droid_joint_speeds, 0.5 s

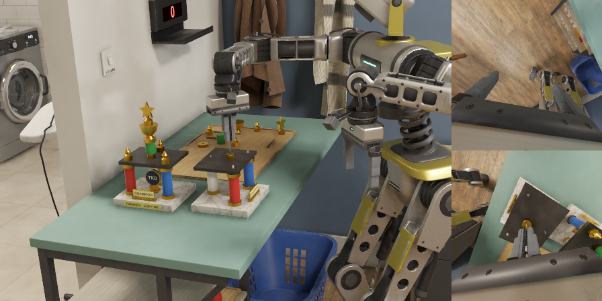R joints 90 25 -86 85 -90 94 -37, 490 -95 201, 0 0 -100, 99 11 0, 6. L joints 122 88 -111 128 98 -98 40, 308 351 229, 0 0 -100, 0 -100 0, 110. Torso joints 413. Base. Camera 937 1616 793, -23 -91 -34, -96 26 -5

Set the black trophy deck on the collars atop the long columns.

[-0.01, 0.00, -0.01, 0.02, -0.02, -0.02, 0.03, 0.80, 0.00, 0.00, 0.00, 0.00, 0.00, 0.00, 0.00, 0.00, 0.000, 0.000, 0.000, 0.000]
